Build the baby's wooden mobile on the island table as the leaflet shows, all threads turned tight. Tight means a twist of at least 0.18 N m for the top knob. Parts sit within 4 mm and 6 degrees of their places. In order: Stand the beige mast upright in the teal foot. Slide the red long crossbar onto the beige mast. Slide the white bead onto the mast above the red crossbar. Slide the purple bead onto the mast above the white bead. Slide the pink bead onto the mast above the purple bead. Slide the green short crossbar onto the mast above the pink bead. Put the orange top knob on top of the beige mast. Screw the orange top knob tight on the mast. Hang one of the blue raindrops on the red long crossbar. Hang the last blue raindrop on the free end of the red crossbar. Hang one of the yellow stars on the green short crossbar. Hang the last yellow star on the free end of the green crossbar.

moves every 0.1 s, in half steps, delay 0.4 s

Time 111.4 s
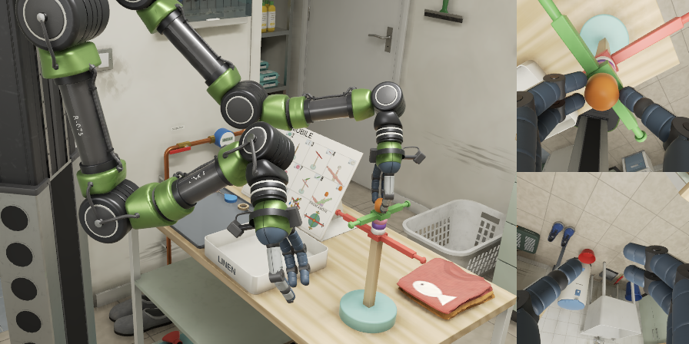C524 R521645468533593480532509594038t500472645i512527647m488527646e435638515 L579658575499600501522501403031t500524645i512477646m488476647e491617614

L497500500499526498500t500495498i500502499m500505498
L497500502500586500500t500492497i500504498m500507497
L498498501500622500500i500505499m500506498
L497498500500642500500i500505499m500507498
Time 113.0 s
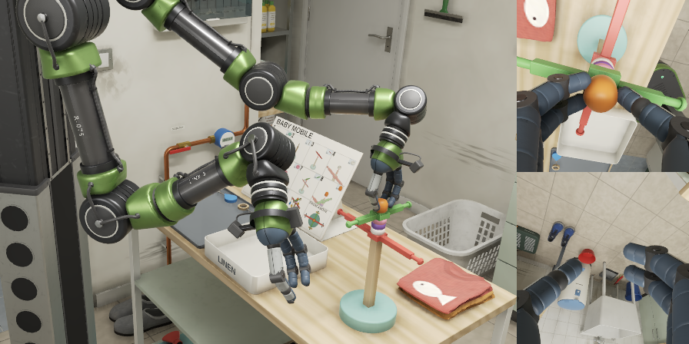C524 R521645467533593481532509594038t500472645i512527647m488527646e435638515 L578658575500600500429500429024t500521644i512481646m488479646e507599610

L497496502
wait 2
L497496502500474500500t500495499i500503499m500505499
L497496502500444500500t500498500i500501500m500502500
L497496502500402500500t500501500i500499500m500499500
L497496502499376498500t500502500i500498500m500498500
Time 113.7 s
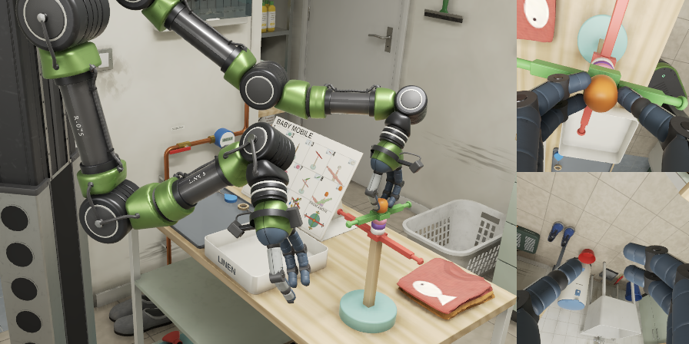C524 R521645467532593481532509594038t500472645i512527647m488527646e435638515 L578658575500600500429500429024t500521644i512481646m488479646e507599610

L497498502499358498500t500502500i500497500m500498500
L497498502499352498500
L498498501499350498500
L498498501499354498500t500497501i500504501m500505500
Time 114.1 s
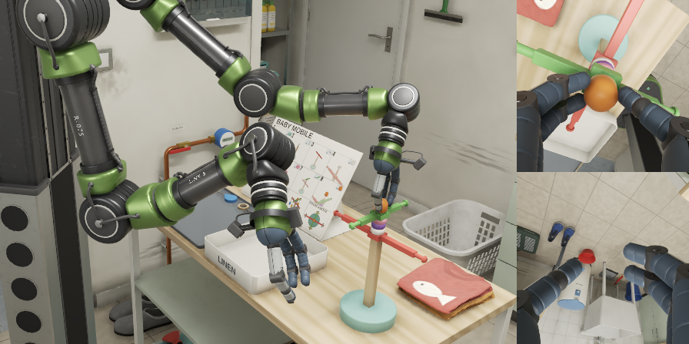C524 R521645467532593481532509594038t500472645i512527647m488527646e435638515 L579658575500600501459501409027t500522645i512480646m488477647e503605612

L498498501499372498500t500496501
L497498500499402498500t500496500i500504500m500505500
L497498500499464498500t500498499i500501499m500502499
L497500500499526498500t500494497i500503498m500504498
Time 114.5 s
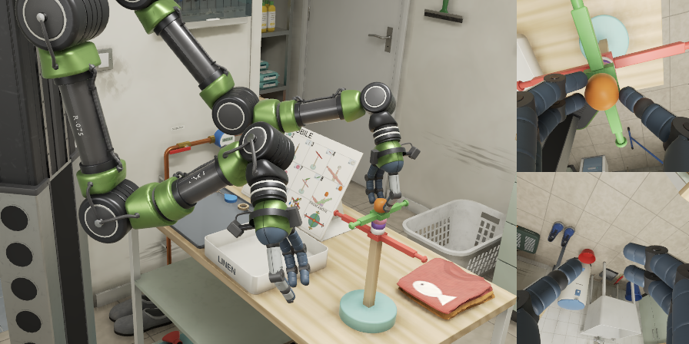C524 R521645468533593480532509594038t500472645i512527647m488527646e435638515 L579658575500600501552501415029t500523645i512478647m488477647e488619614

L497500500500586500500t500492497i500505498m500506498
L497498500500622500500m500506498
L497498500500642500500t500492497i500506498m500508498
L497498500498650501500
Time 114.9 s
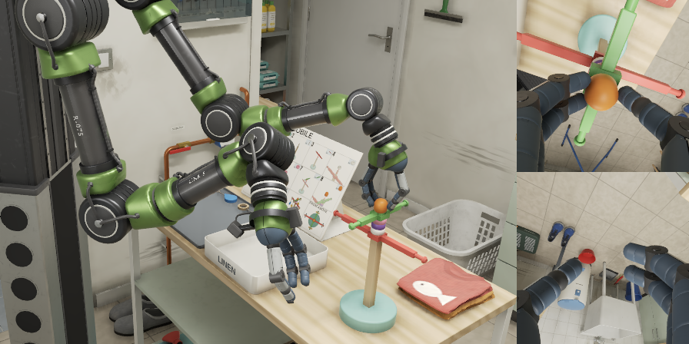C524 R521645467533593481532509594038t500472645i512527647m488527646e435637515 L579658575500600500580500440026t500522646i512480647m488479647e484622612

L497498500498652501500t500492498
L497496500498648501500
L497496500497628500500
L494496499497598502500t500494498i500504499m500505498
